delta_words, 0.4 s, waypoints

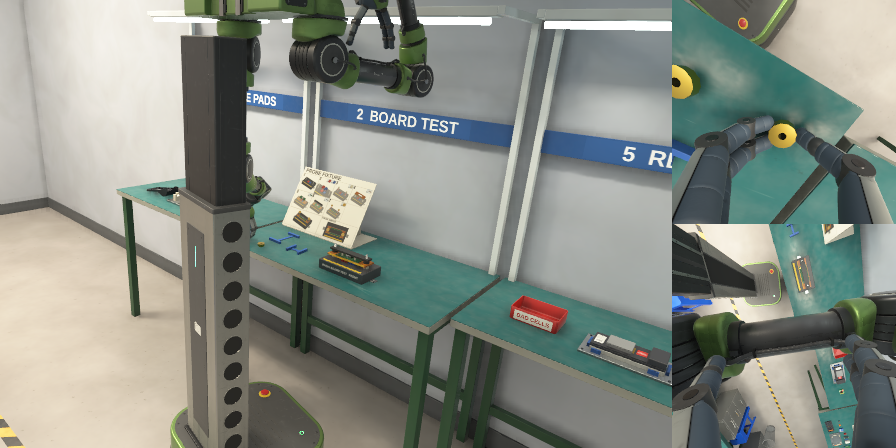R 94 -48 1480, 0 100 0, 79 0 62, 126, tips 0 -75 146, 12 74 147, -12 74 147. L -351 755 2005, 0 100 0, -96 0 28, 21, tips 0 20 144, 12 -19 146, -12 -18 145. Base. Camera 1572, 2 32 95, 100 -6 0

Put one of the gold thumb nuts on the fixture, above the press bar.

R right 0 tipaway 0 L up 14 away 1 close 15t500495499i500506499m500503499 B500500500
